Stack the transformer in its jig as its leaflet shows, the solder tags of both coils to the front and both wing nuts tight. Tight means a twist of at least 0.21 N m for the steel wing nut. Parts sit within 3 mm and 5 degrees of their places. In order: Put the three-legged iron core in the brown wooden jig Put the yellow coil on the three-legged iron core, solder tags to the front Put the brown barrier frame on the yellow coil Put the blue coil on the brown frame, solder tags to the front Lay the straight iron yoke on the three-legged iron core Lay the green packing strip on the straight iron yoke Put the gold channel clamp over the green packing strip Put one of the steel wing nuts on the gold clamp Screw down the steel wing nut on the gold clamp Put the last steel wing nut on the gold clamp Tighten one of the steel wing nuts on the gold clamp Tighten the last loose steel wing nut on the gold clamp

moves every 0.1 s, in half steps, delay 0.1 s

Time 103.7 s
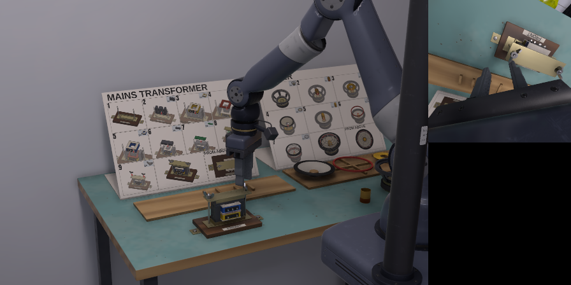C519 R518649599500600499455499411037e564529563

R538498484501476501500
R527498473500476500500
R501498459500476500500
R478500462499476499500
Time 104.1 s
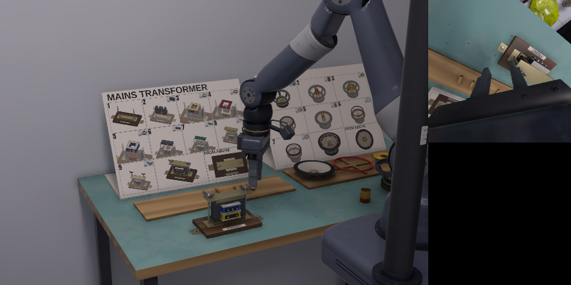C519 R524648595499600499472499404037e568526560

R464500482499476499500
R455500500500476500500
R453498505501476501500
R462498519500476500500
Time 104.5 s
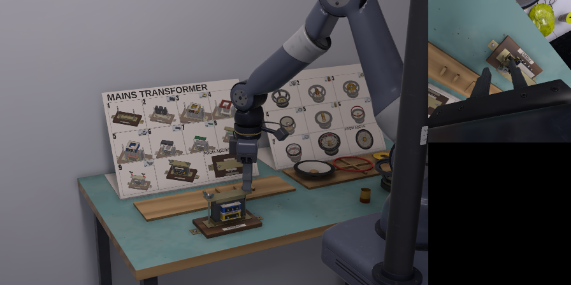C519 R518649591501600499490499401037e564527559

R483500540499476501500
R505500541500476503500
R526500525501476501500
R537498511500476500500
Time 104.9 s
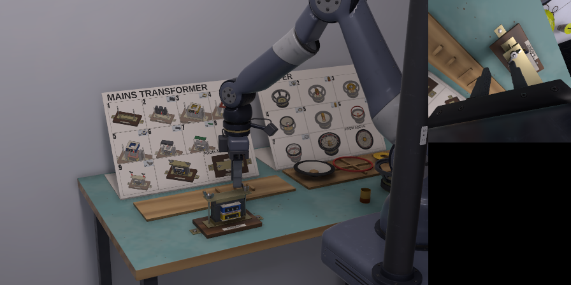C519 R513649597500600498509498400037e561530562

R541498507500476500500
R535500490501476499500
R521498464503476500500
R501498456500476500500
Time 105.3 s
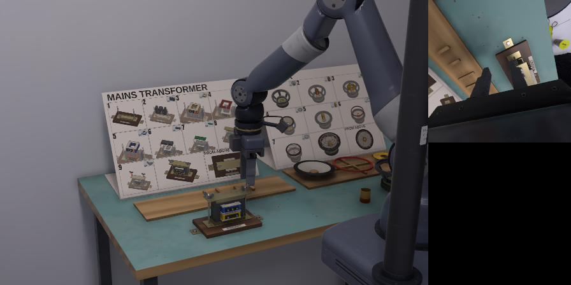C519 R520649598500600499527499404037e565528562

R480498463500476500500
R463500475500476500500
R457500478499476501500
R459498496499478501500
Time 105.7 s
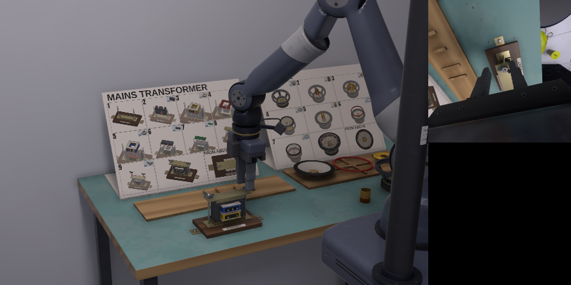C519 R516649591500600499544499410037e564528559

R465498524500478500500
R483500537500476500500
R509500534501476501500
R526500528501476501500
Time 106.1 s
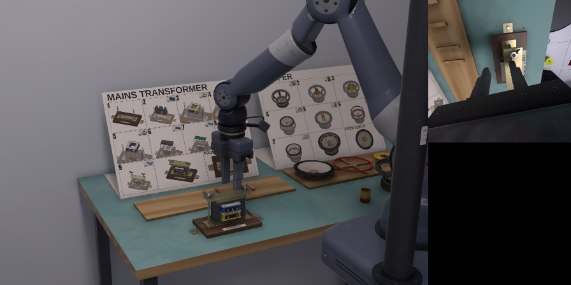C519 R509649593501600498559498420037e559531561

R531498525501476501500
R534498508500476500500
R538498481500476500500
R525500463500476500500
